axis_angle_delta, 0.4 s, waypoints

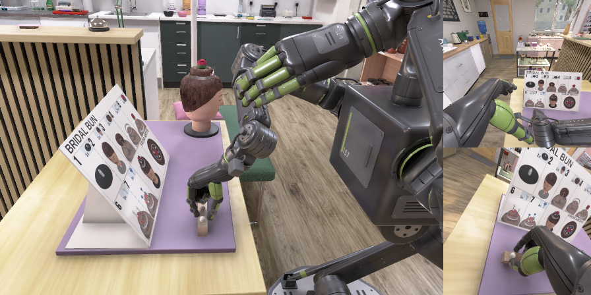R 470 71 809, 4 13 -99, 94 -33 -1, 8, tips 15 30 125, 15 62 126, 6 43 74, -10 40 66, -21 39 60. L 358 150 1139, 30 -53 -80, -92 -37 -10, 96, tips 15 12 123, 21 -106 124, 4 -106 125, -13 -107 122, -28 -104 102. Base. Camera 471 631 1285, -6 -88 -47, -100 5 3

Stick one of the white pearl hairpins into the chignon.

right position: 0.0 0.0 -0.7; thumb: 0.0 0.0 0.0; index: 0.0 0.1 0.0; middle: 0.0 0.0 0.0; ring: 0.0 0.0 0.0; little: 0.0 0.0 0.0
left position: 0.0 0.0 0.0; rotation: 0.27 -0.95 -0.18 0.1
